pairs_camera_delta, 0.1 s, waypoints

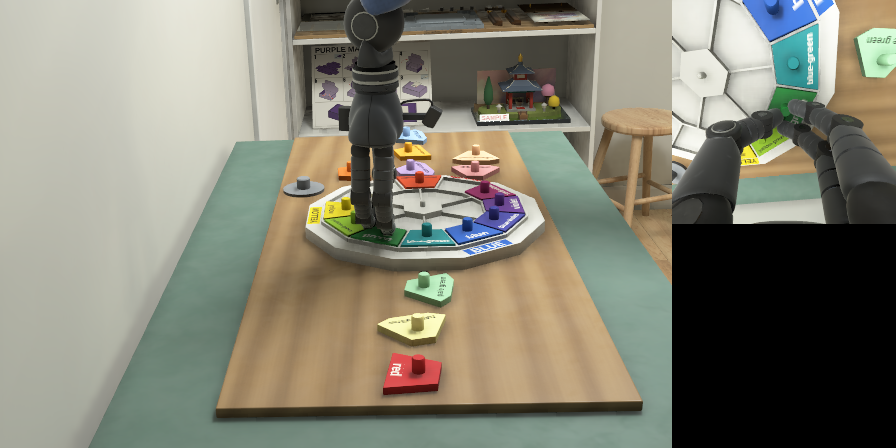R 58 -10 1262, 4 93 36, -22 36 -91, 0, tips 0 -12 176, 15 14 178, -15 1 175. Base. Camera 510, -4 -93 -36

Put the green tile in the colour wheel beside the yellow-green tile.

position x=+0 y=+0 z=+0 rotation rx=+0.1 ry=-0.1 rz=+0.1 grip=+1 thumb thumb_x=+0 thumb_y=+3 thumb_z=-1 index index_x=+0 index_y=-4 index_z=-1 middle middle_x=+0 middle_y=-1 middle_z=+0 | base forward=+0 left=+1 turn_left=+0.0
